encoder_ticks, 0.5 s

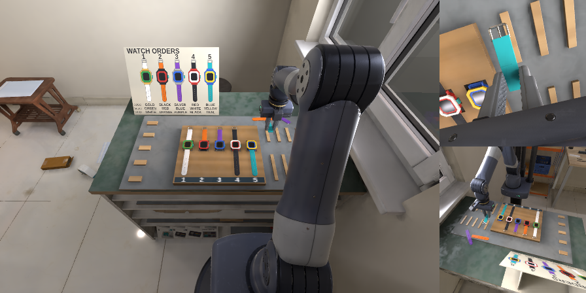R joints 6 41 75 -1 64 -5, 563 -53 953, 0 -1 -100, 0 -100 1, 19. Torso joints 503. Base. Head 0 52. Camera 17 154 1522, 62 0 -79, 0 -100 0
2114,2517,2901,2042,2774,1986,19,503,0,0,2048,2049,2639

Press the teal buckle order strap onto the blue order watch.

2017,2543,2940,2046,2711,2082,11,503,0,0,2048,2048,2639
